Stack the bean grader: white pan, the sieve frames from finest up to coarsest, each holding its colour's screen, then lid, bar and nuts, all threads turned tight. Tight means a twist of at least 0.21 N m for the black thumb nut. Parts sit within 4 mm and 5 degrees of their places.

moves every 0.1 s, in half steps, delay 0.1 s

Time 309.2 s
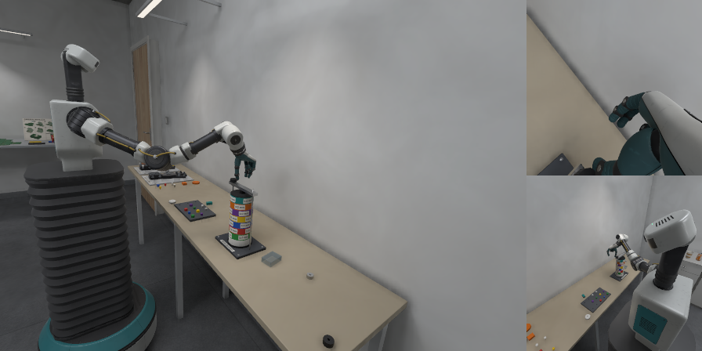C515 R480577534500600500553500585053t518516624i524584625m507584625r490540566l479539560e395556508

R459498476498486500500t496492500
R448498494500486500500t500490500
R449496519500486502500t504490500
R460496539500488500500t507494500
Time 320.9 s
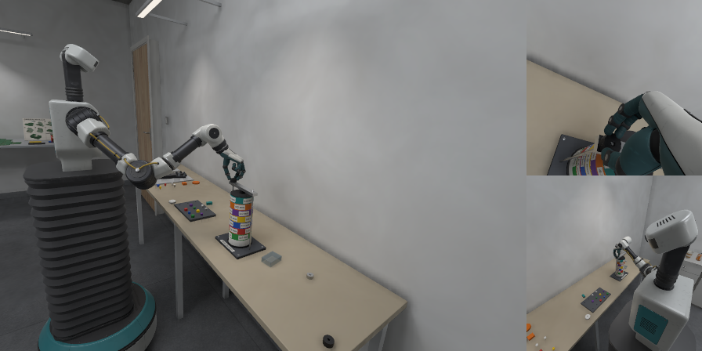C515 R470576526500600500593500537018t514530623i523561625m505566625r490543556l478542551e384569491

R498498500500492500500t499498500i500502500m501502500
R498498502500488500500t499497500i500504500m500504500
R498498502500482500500t500493500i500507500m500507500r500500501l500500501
R498496502500472500500t500490500i500510500m500508500r500500503l500498504
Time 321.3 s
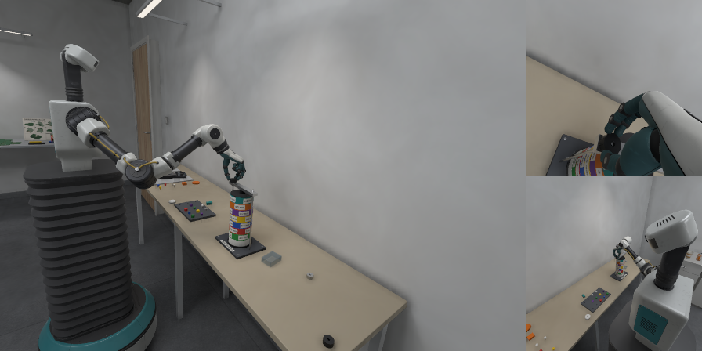C515 R470576526500600500590500544025t514527624i524564625m506569625r490543556l478542551e384568490

R498496500500458500500t501492501m500504500r500499503l500499503
R496494499500434500500t501497501i500505501r500498507l501498505
R496496501500412500500r500499504l500500503
R498496502502406498500r500500504l500500503
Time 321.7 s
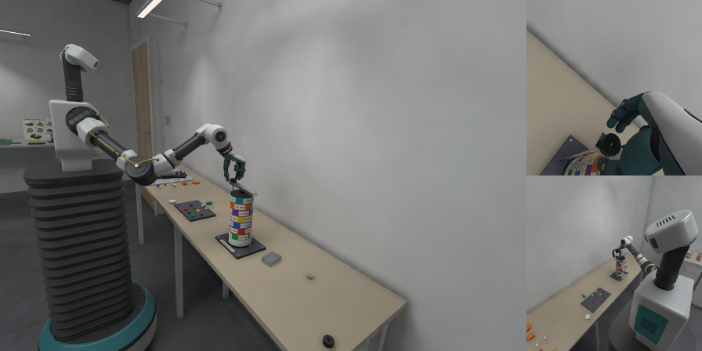C515 R470576526499600499567501574040t514519625i524573625m506574625r490541562l478540556e386564488

R498496502502412498500r500500502l500500502
R495494503500446500500r500500502
R495494503500480500500r500500502
Rr500500502l501500501
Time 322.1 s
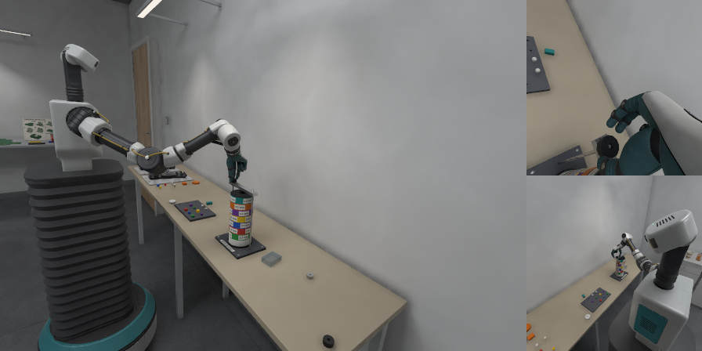C515 R470576526500600500524500597040t515519625i524573626m506574625r490541564l478540558e393556497

Ri500501500r500499501
hold
Rl500499501
hold
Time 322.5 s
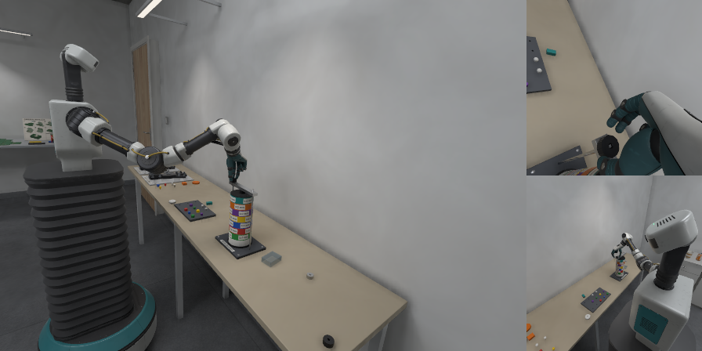C515 R470576526500600500524500597040t515519625i524574626m506574625r490540566l479540559e393555497

R498498498
R501500494
R501500494
hold
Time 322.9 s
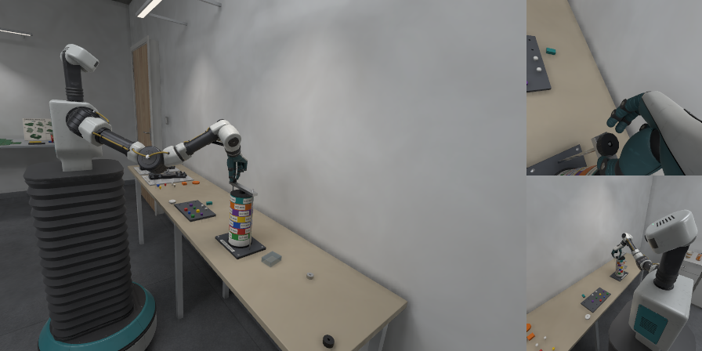C515 R471577525500600500524500597040t515519625i524574626m506574625r490540566l478539560e393555497

R496496499
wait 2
Rt500502500i500498500m500499500
Rt500512500i500488500m500488500
Rt501510498i500495499m500495499r500500499l501500499
Rt500505500i500495500m500496500r500500501l501500500
